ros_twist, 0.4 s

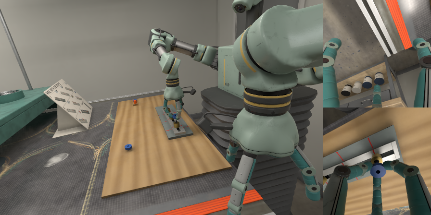R 358 -67 94, 0 0 -100, 80 59 0, 24, tips 0 -19 146, 18 11 146, -17 10 146. L 345 463 175, 0 0 -100, 0 -100 0, 142, tips 0 82 147, 71 -41 147, -71 -41 147. Base. Camera 530 668 436, -14 -92 -36, -98 19 -12

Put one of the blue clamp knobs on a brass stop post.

right_twist: {linear: {x: 0.000, y: 0.000, z: -0.001}, angular: {x: -0.01, y: 0.00, z: 0.03}}
right_gripper: {position: 0.010}
right_thumb: {thumb_x: 0.000, thumb_y: 0.000, thumb_z: 0.000}
right_index: {index_x: 0.000, index_y: 0.000, index_z: 0.000}
right_middle: {middle_x: 0.000, middle_y: 0.000, middle_z: 0.000}
left_twist: {linear: {x: 0.000, y: 0.000, z: 0.000}, angular: {x: 0.00, y: 0.00, z: 0.00}}
left_gripper: {position: 0.142}
left_thumb: {thumb_x: 0.000, thumb_y: 0.000, thumb_z: 0.000}
left_index: {index_x: 0.000, index_y: 0.000, index_z: 0.000}
left_middle: {middle_x: 0.000, middle_y: 0.000, middle_z: 0.000}
cmd_vel: {linear: {x: 0.000, y: 0.000}, angular: {z: 0.000}}
